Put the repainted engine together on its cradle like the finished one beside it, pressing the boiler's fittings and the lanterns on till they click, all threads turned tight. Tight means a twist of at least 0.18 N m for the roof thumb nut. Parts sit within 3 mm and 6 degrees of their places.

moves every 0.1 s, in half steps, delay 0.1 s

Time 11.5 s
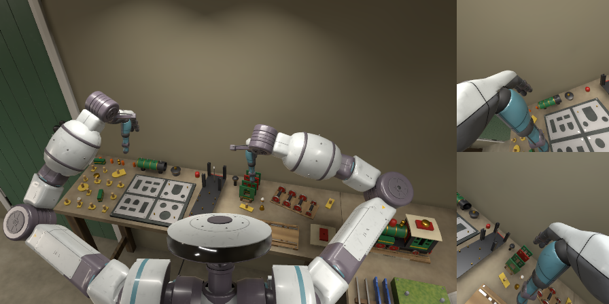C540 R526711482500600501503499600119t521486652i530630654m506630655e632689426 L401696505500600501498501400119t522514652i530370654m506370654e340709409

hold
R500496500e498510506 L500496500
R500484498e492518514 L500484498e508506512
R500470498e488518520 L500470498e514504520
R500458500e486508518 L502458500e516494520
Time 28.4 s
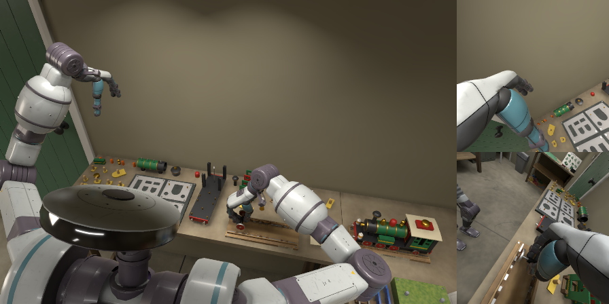C540 R517761456518598496404518521009t521544652i534573654m509574654e601716369 L382658514500600501480501402119t522514652i533371654m509370654e320688438

R500506500
R500506500
R500508500
R500510500
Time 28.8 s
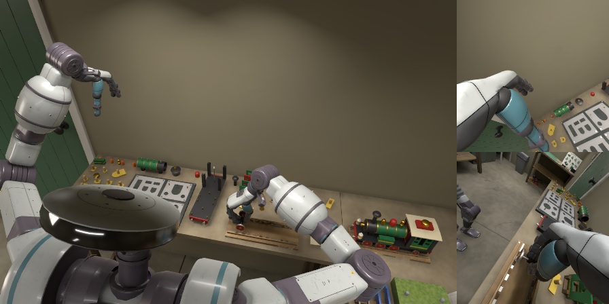C540 R517762455518598495404518521009t521544652i534573654m509574654e601717369 L382658514500600501480501402119t522514652i533371654m509370654e320688438

R500512500
R500512500
R500510500
R500510500
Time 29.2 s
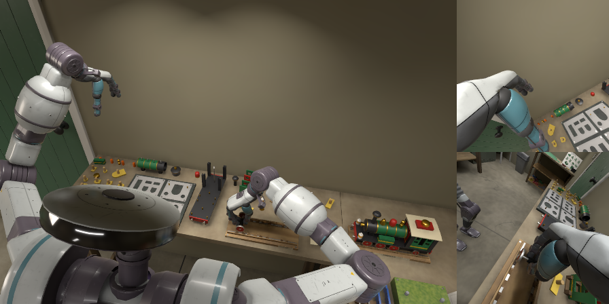C540 R517764455517598495404518521009t521544652i534573654m509574654e601718369 L382658514500600501480501402119t522514652i533371654m509370654e320688438

R500512500
R502510499
hold
R500500500
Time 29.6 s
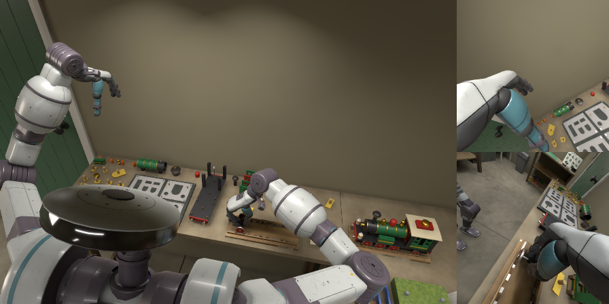C540 R517766455518598495404518521009t521544652i534573654m509574654e601719368 L382658514500600501480501402119t522514652i533371654m509370654e320688438

hold
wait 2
Rt501507498i500496499
Rt500502500i500499500m500499500
Rt500499500i500501500m500501500
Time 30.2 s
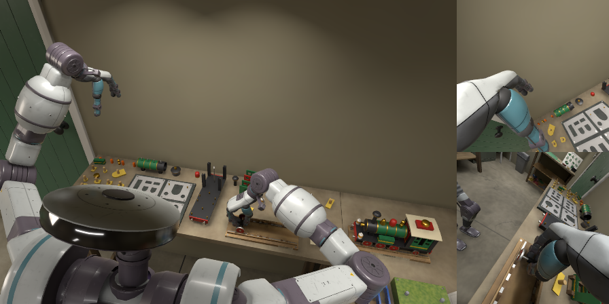C540 R517766455518598495404518521010t522543653i534573655m509574654e601719368 L382658514500600501480501402119t522514652i533371654m509370654e320688438

hold
Ri500501500m500501500
Rt500499500i500501500m500501500
Rt500498500i500502500m500502500
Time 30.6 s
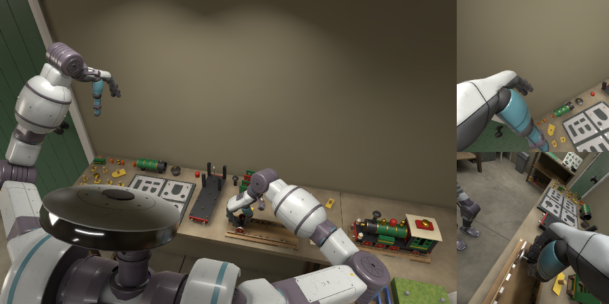C540 R517766455518598495404518521013t521542653i534575655m509575654e601719368 L382658514500600501480501402119t522514652i533371654m509370654e320688438

hold
Ri500502500
Rt500499500m500501500
R500496500t500498500
R500478500
R505456502t500497500i500502500m500502500
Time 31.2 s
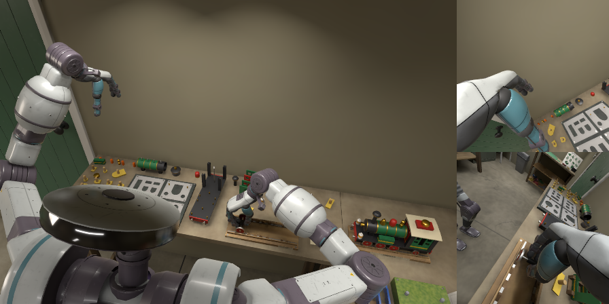C540 R517766455518598495404518521018t521539653i534577655m509578654e601718369 L382658514500600501480501402119t522514652i533371654m509370654e320688438

R529442519501504504500
R557440538505508509500
R588456557507512512500
R606476565508516516500e518482474
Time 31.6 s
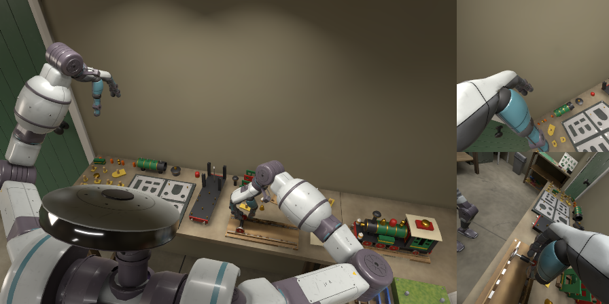C540 R524754460514599497404514525022t521537653i534579655m509579654e603714367 L382658514500600501480501402119t522514652i533371654m509370654e320688438

R615492572509518518500
R617498573510520520500
R616500574510520520500
R615504572509518518500
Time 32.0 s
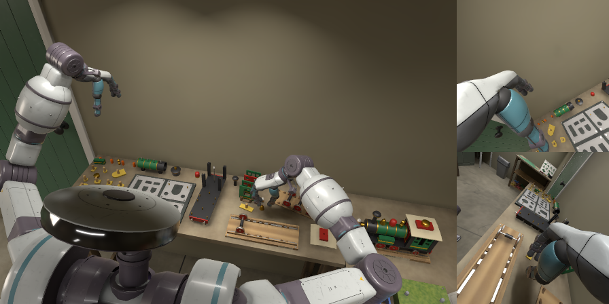C540 R547752475500600502407499538022t521537653i534579655m509579654e605714363 L382658514500600501480501402119t522514652i533371654m509370654e320688438

R610508572508516516500e491506516
R602514566506514515500
R579520551504512511500
R551526534502508506500
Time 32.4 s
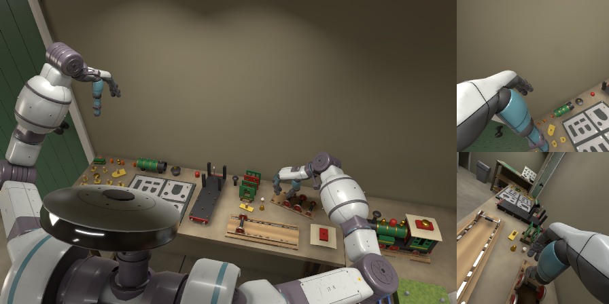C540 R569754489488599507413486547022t521537653i534579655m509579654e603716367 L382658514500600501480501402119t522514652i533371654m509370654e320688438

R526520518503504501500
R512510508
hold
hold
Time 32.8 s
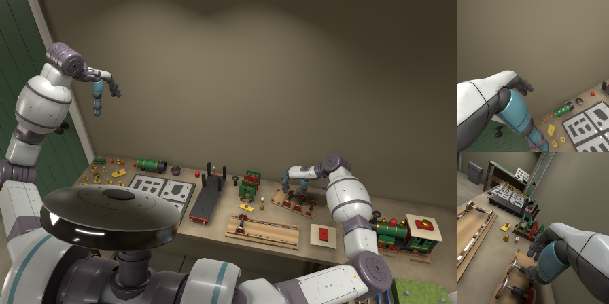C540 R574757493486599508414483549022t521537653i534579655m509579654e602717369 L382658514500600501480501402119t522514652i533371654m509370654e320688438

hold
R500502500
hold
hold
hold
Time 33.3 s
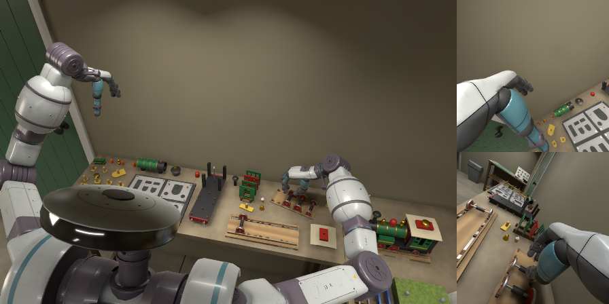C540 R574757493486599508414484549022t521537653i534579655m509579654e602717369 L382658514500600501480501402119t522514652i533371654m509370654e320688438

R500512500
R500526500
R499538498
R500538500
R500534500
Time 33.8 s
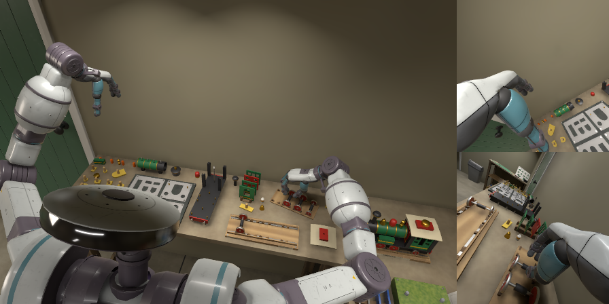C540 R574763493486599508414484549022t521537653i534579655m509579654e601720368 L382658514500600501480501402119t522514652i533371654m509370654e320688438

R500528500
R500520500
R500512500
R500506500
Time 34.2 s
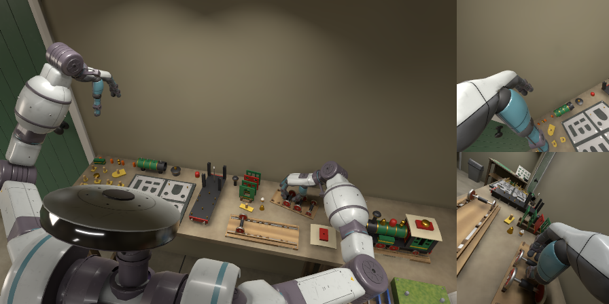C540 R574768493486599508414484549022t521537653i534579655m509579654e600722368 L382658514500600501480501402119t522514652i533371654m509370654e320688438

hold
Rt500501500i500498500m500498500
Rt500504500i500495500m500495500
Ri500495500
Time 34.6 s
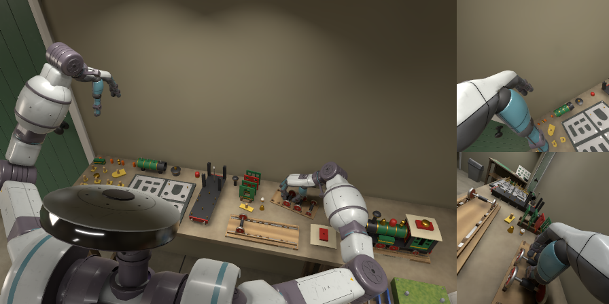C540 R574769493486599508414484549019t521538653i534577655m509577654e600722368 L382658514500600501480501402119t522514652i533371654m509370654e320688438

Rt500504500i500495500m500495500
Rt500503500i500495500m500495500
Rt500503500i500495500m500495500
Rt501500500i499499500m500499500
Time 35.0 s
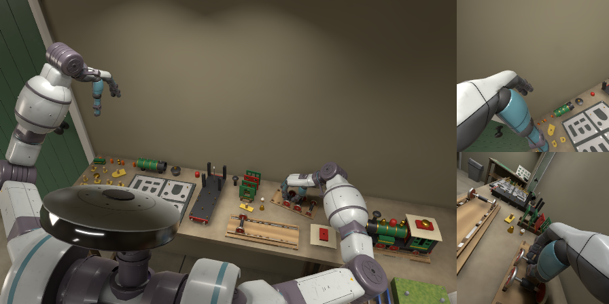C540 R574768493486599508414484549011t521540653i534572655m509572655e600722368 L382658514500600501480501402119t522514652i533371654m509370654e320688438

Rt501504499i499498499m500499499
Rt501509497i499496498m499497497
Rt501511497i499495498m499495498
hold
Rt501510497i499494498m500495498
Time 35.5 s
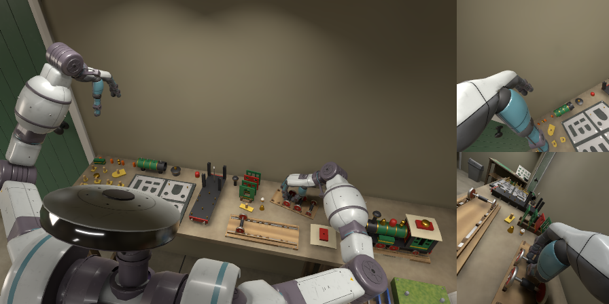C540 R574769493486599508414484549010t521542653i534572655m509572654e600722368 L382658514500600501480501402119t522514652i533371654m509370654e320688438

hold
hold
R500480500e506486500
R497460497e509478496
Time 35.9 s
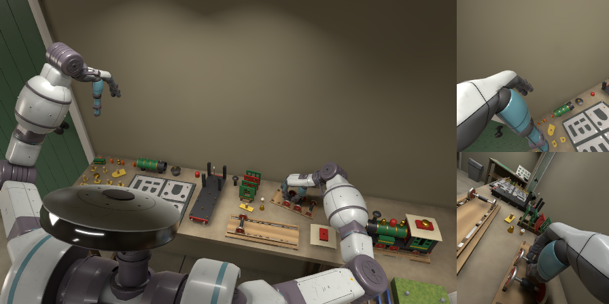C540 R574769493486599508414484549009t521542653i534571655m509572654e600721368 L382658514500600501480501402119t522514652i533371654m509370654e320688438

R480440482500496500500e514476486
R455438461500490500500e518480474
R432450440500486500500e521486460
R419468426498484501500e521490454
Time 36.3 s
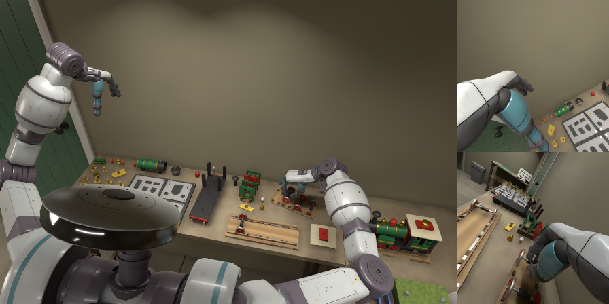C540 R568757488486599508412484545009t521542653i534571655m509572654e604717363 L382658514500600501480501402119t522514652i533371654m509370654e320688438

R410484419499482503500e518494452
R407494418499480503500e515498456
R409500417499480503500e513500461
R409504417499480503500e510502464
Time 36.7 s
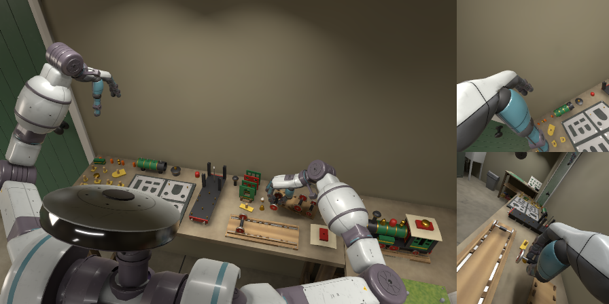C540 R549754471486599506407484534009t521542653i534571655m509572654e607715354 L382658514500600501480501402119t522514652i533371654m509370654e320688438

R412508420499482503500e508502469
R419516426499484503500e505504473
R442526447499490503500
R465530470499494503500
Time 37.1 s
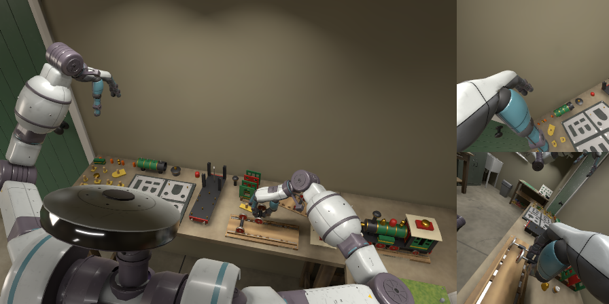C540 R532756455485599505404484523009t521542653i534571655m509572654e609716348 L382658514500600501480501402119t522514652i533371654m509370654e320688438

R484524487
R493514494
hold
hold
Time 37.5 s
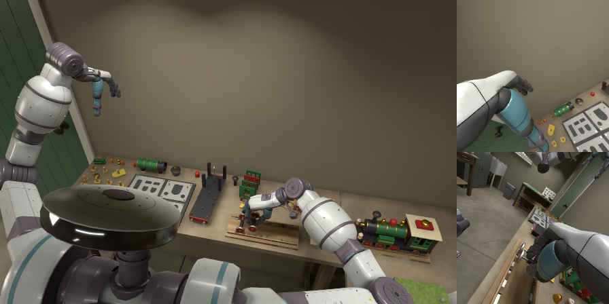C540 R529761453484599504404484521009t521542653i534571655m509572654e609717347 L382658514500600501480501402119t522514652i533371654m509370654e320688438

R500500500
hold
hold
R498502501498498501500
R498506501
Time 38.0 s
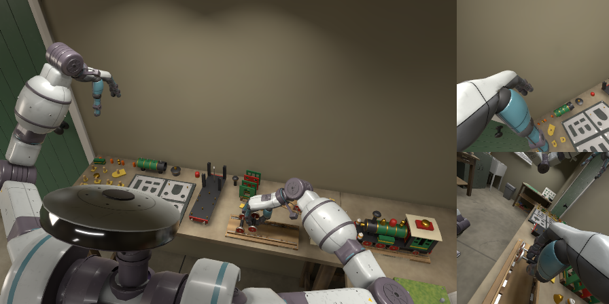C540 R529761453484599504404483521009t521542653i534571654m509572654e608717347 L382658514500600501480501402119t522514652i533371654m509370654e320688438

R498510501500498500500
R500512500
R500512500
R500512500
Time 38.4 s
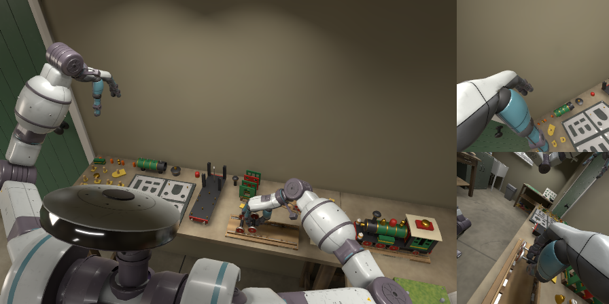C540 R529763453484599503403483520009t521542653i534571655m509572654e608719348 L382658514500600501480501402119t522514652i533371654m509370654e320688438

R500512500
R500512500
R500510500
R500510500t500510497
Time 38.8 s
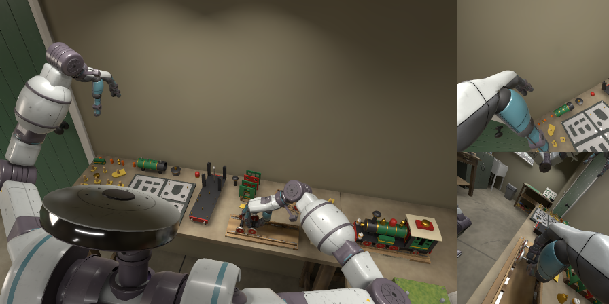C540 R529765453484599503403483520009t521542653i534571655m509572654e608719348 L382658514500600501480501402119t522514652i533371654m509370654e320688438

R500508500
hold
R500502500
hold
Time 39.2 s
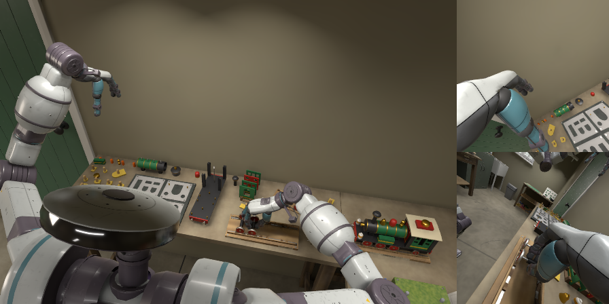C540 R529766453484599503403483520009t521542652i534571654m509571654e607720348 L382658514500600501480501402119t522514652i533371654m509370654e320688438

hold
Rt500505499i500498499m500498499
Rt500501500i500500501m500499500
Rt500499500i500501500m500501500
hold
Rt500499500i500501500m500501500
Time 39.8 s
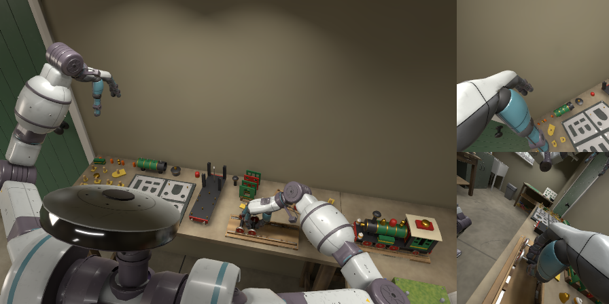C540 R529766453484599503403483520012t521540653i534572655m509572654e607720348 L382658514500600501480501402119t522514652i533371654m509370654e320688438

Ri500502500m500502500
Rt500498500i500503500m500503500
Rm500502500
hold
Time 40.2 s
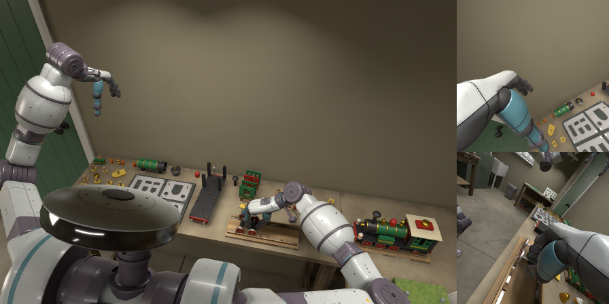C540 R529767453484599503403483520016t521539653i534575655m509575654e607720348 L382658514500600501480501402119t522514652i533371654m509370654e320688438

Ri500503500m500502500
R500488500t501500500m500503500
R500468500
R514448508500502500500t500498500i500502500m500503500
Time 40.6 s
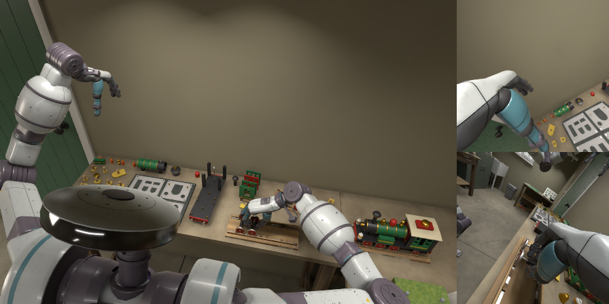C540 R529764453484599503404483520019t521538653i534578655m509578654e608719348 L382658514500600501480501402119t522514652i533371654m509370654e320688438

R539438524500504500500e508472510
R567446543500510500500
R592466557500514500500
R606486565500518500500
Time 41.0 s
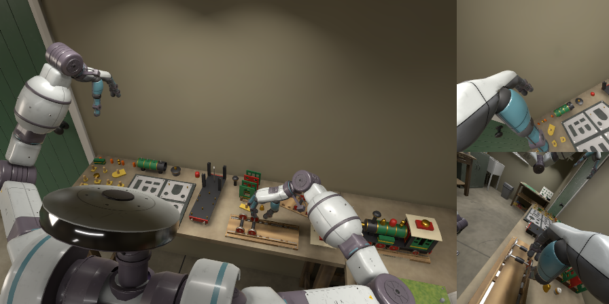C540 R541753460484599504405483526023t521536653i534579655m509580654e609715350 L382658514500600501480501402119t522514652i533371654m509370654e320688438

R613496567499520498500
R611500567499520498500e496494523
R611500567501520497500e493494528
R610504565501518497500e491496533
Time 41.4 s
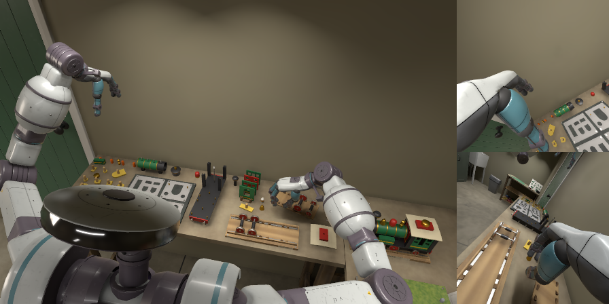C540 R564753474484599506409483539023t521536653i534579655m509580654e608714354 L382658514500600501480501402119t522514652i533371654m509370654e320688438

R606510565501518497500e487500539
R589520554501514497500e486504537
R564524540501510497500e487506528
R538524522501506497500e492508518
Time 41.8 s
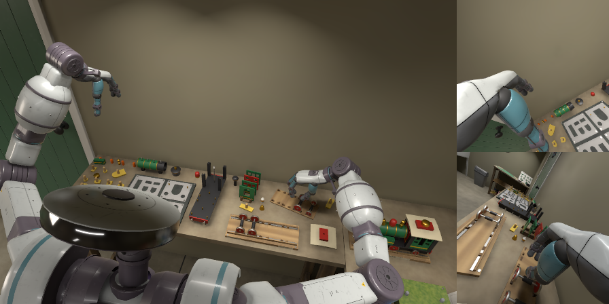C540 R582756485485599507414483548023t521536653i534579655m509580654e605715362 L382658514500600501480501402119t522514652i533371654m509370654e320688438

R518514513e497502508
R506506504
hold
hold
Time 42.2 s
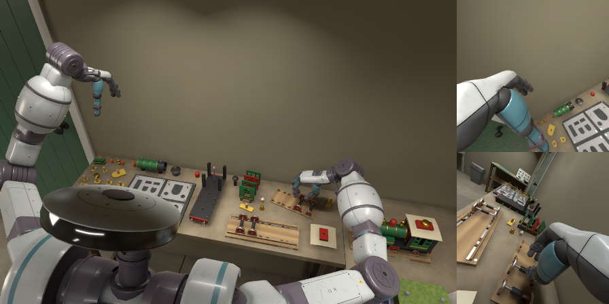C540 R585758486486599508414484549023t521536653i534579655m509580654e604715363 L382658514500600501480501402119t522514652i533371654m509370654e320688438

hold
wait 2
R500512500
R500524500
R500536500
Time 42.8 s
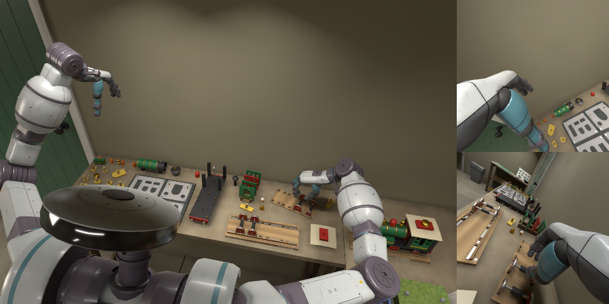C540 R585759486486599508414484549023t521536653i534579655m509580654e604716363 L382658514500600501480501402119t522514652i533371654m509370654e320688438

R502538499
R499536498
R500528500
R500520500
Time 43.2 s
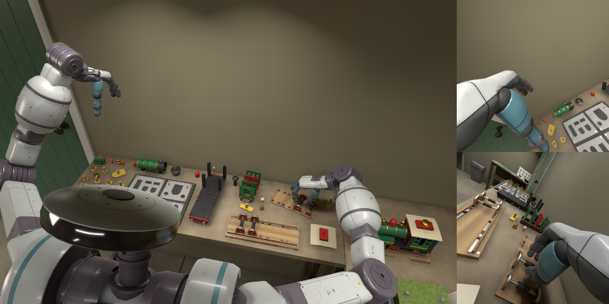C540 R585766486486599508414484548023t521536653i534579655m509580654e603719363 L382658514500600501480501402119t522514652i533371654m509370654e320688438

R500514500
hold
hold
Rt500501500i500498500m500499500
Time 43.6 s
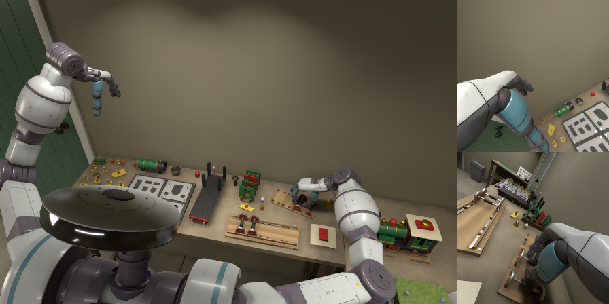C540 R585769486486599508414484548023t521536653i534579655m509580654e603720363 L382658514500600501480501402119t522514652i533371654m509370654e320688438

Rt500504500i500495500m500496500
Ri500495500
Rt500504500i500495500m500496500
Rt500503500i500495500m500496500
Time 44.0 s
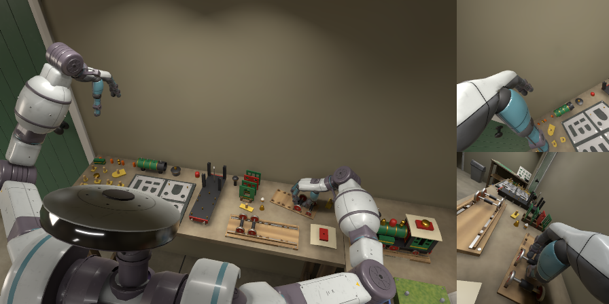C540 R585769486486599508414484548015t521540653i534574655m509576654e603720363 L382658514500600501480501402119t522514652i533371654m509370654e320688438

Rt500503500i500495500m500496500
Rt500499500i500499499m500496500
Rm500495500
Rt501504499i499496499m500499499
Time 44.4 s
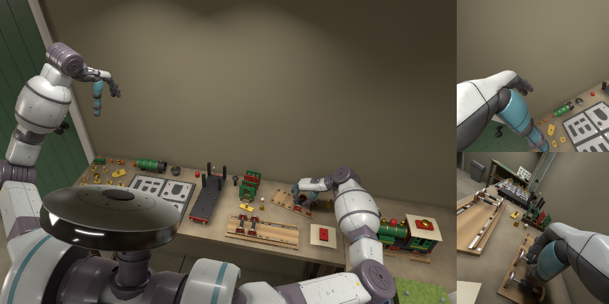C540 R585769486486599508414484549012t521539653i534572654m509572655e603719363 L382658514500600501480501402119t522514652i533371654m509370654e320688438

Rt501510498i499494499m499499499
Rt501514497i499493499m499497498
Rt501512497i499493498
Ri498492498m500495498
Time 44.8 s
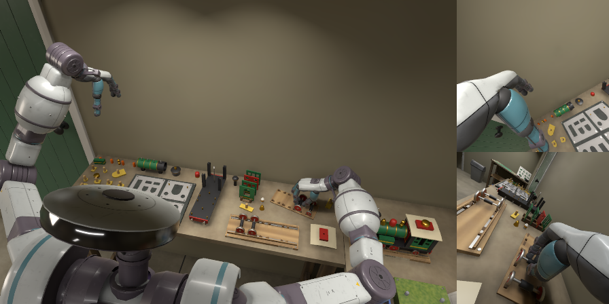C540 R585769486486599508414484549009t521542653i534571655m509572654e603720363 L382658514500600501480501402119t522514652i533371654m509370654e320688438

Ri498492497
hold
R500496500
R500476500
R494454496
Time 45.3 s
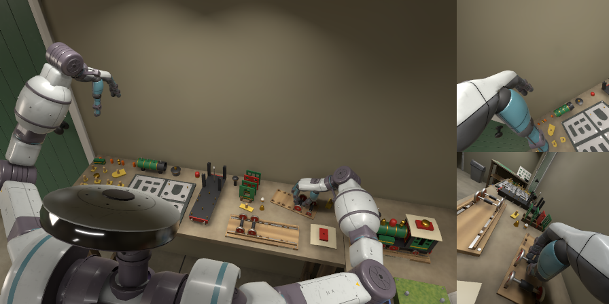C540 R585768486486599508414484549009t521542653i534571655m509572654e603719363 L382658514500600501480501402119t522514652i533371654m509370654e320688438

R469436475500494500500e518474478
R438436449500488500500e524472461
R415452427500482500500e523480448
R400472416501478502500e520488445
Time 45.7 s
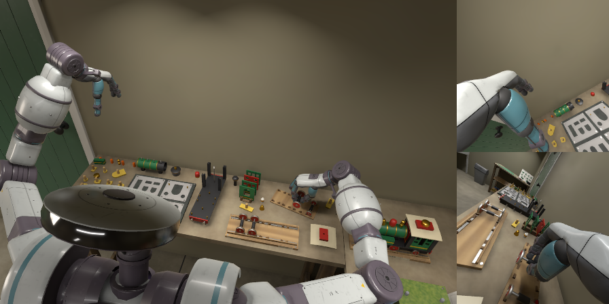C540 R577756479486599508412484544009t521542653i534571655m509572654e607714356 L382658514500600501480501402119t522514652i533371654m509370654e320688438

R393492410499476503500e516494447
R391500411499476503500e513494455
R395508414497478503500e510496460
R403514419497480503500
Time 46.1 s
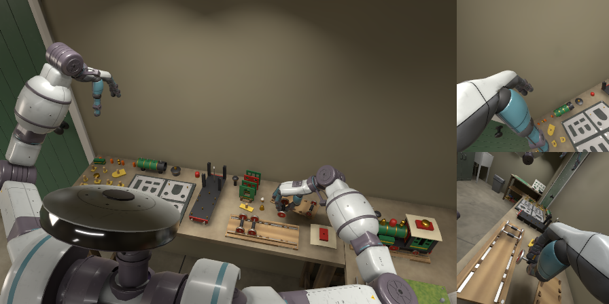C540 R555754462485599506406484529009t521542653i534571655m509572654e610712346 L382658514500600501480501402119t522514652i533371654m509370654e320688438

R427524438499486503500
R455530461499492503500
R478528481499496503500
R491518493
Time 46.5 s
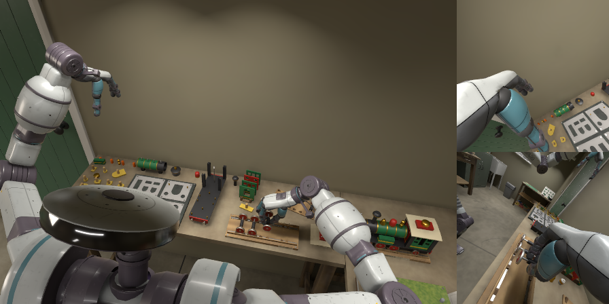C540 R542759451484599504404484522009t521542653i534571655m509572654e611714342 L382658514500600501480501402119t522514652i533371654m509370654e320688438

R496506500
hold
hold
hold
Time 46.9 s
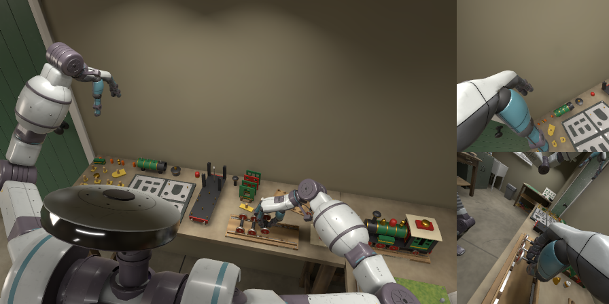C540 R541761450484599503404483521009t521542653i534571655m509572654e611714342 L382658514500600501480501402119t522514652i533371654m509370654e320688438

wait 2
R501502497498504501500
R501502497498506501500
R501504497498506501500
R499506498
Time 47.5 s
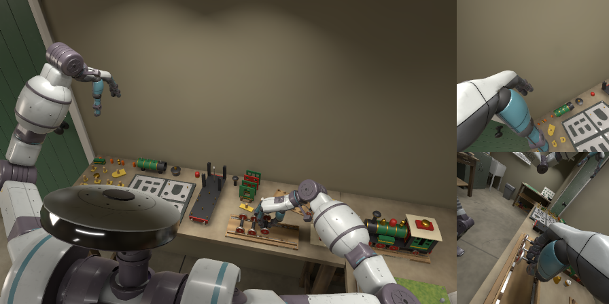C540 R541761450483599503404483524009t521542653i534571655m509572654e611714341 L382658514500600501480501402119t522514652i533371654m509370654e320688438

R500508500
R500510500
R500512500
R500512500
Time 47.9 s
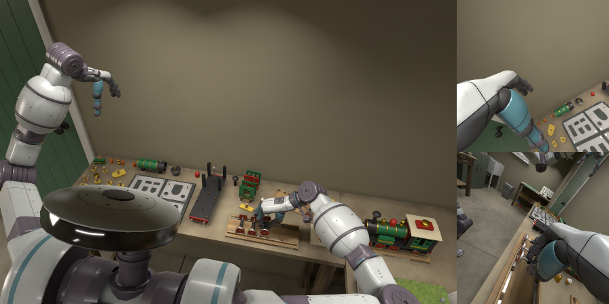C540 R541763450483599503405483525009t521542653i534571655m509572654e611714340 L382658514500600501480501402119t522514652i533371654m509370654e320688438

R500510500
R500510500
R500512500
R500510500
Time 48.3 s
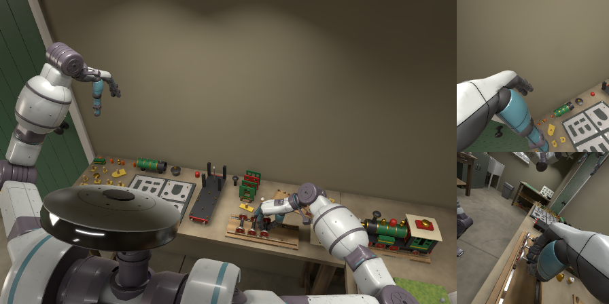C540 R541765450483599503405483525009t521542653i534571655m509572654e611715340 L382658514500600501480501402119t522514652i533371654m509370654e320688438

R500506500
hold
hold
Rt502508498i499494499m500497499
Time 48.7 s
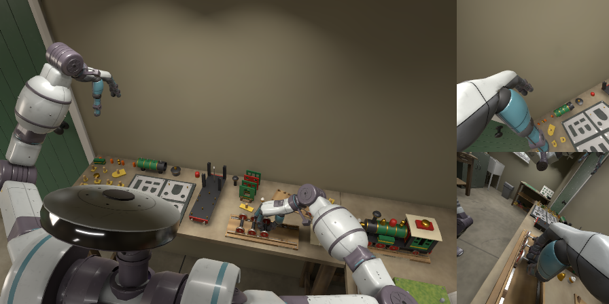C540 R541766450483599503405483525009t521542653i534570655m509572654e610716340 L382658514500600501480501402119t522514652i533371654m509370654e320688438

Rt501503499i500498499m500499499
Rt500499500i500500499m500501500
Ri500501500
Ri500501500m500501500
